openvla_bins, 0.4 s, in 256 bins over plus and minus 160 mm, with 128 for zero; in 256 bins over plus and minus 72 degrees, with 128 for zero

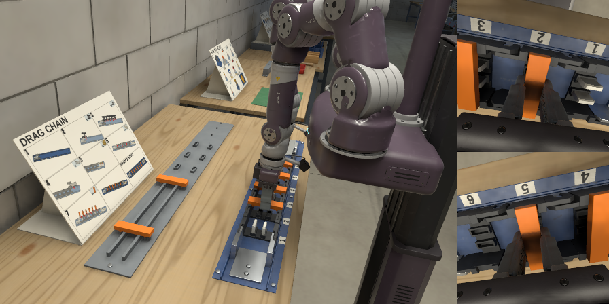R 175 34 1333, -8 89 45, -25 42 -87, 26. L 109 145 1096, -8 89 44, -25 41 -88, 26. Base. Camera 656, 7 -90 -44

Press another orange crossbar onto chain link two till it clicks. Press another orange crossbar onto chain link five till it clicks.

128 121 126 128 128 128 0 128 120 125 128 127 128 0 128 128 128
